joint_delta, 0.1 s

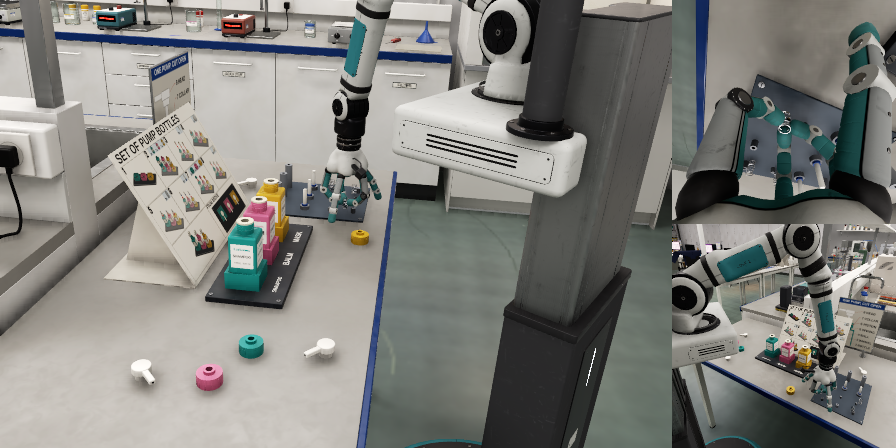R joints 17 59 105 1 16 -19, 515 -136 28, 0 0 -100, 100 3 0, 10, tips 0 -13 131, 98 -32 141, 8 11 132, -7 10 131, -97 -32 141. Torso joints 868. Base. Camera -357 1007 633, 56 -71 -42, -77 -63 4

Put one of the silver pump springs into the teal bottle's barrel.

R471447537504530525490t500505497i495501502m498497497r503496497l507502503 B500500500
